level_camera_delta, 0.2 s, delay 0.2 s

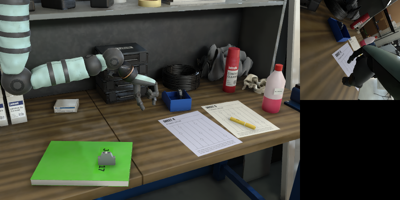R 3 524 1077, 24 94 -23, 78 -5 62, 28, tips 15 17 124, 23 76 125, 5 44 74, -11 40 66, -27 37 60. Base. Camera 641, 1 42 91, 100 -1 0

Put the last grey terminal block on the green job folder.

R547500591508477493500t500500500i500500500m500500500r500500500l499500500
